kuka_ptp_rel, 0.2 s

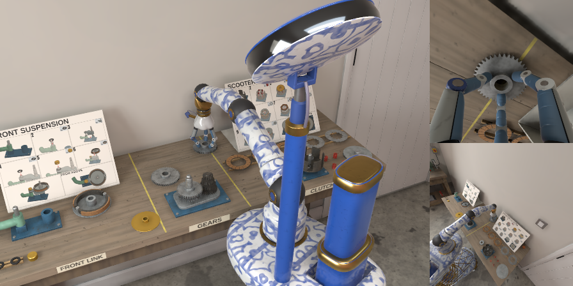R joints 20 62 5 47 -5 71 94, 663 -194 24, 1 0 -100, -33 -94 0, 42, tips 0 -28 147, 26 15 147, -26 15 147. Torso joints 478. Base. Camera -603 923 1162, 61 -56 -56, -69 -72 -2

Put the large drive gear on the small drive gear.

PTP_REL {A1 -0.01, A2 0.07, A3 0.00, A4 -0.12, A5 0.00, A6 0.06, A7 0.00}
GRIP(23.9)
SET_thumb({thumb_x 0.0, thumb_y 0.9, thumb_z -0.3})
SET_index({index_x -1.6, index_y -1.1, index_z -0.1})
SET_middle({middle_x 1.8, middle_y -1.0, middle_z 0.0})
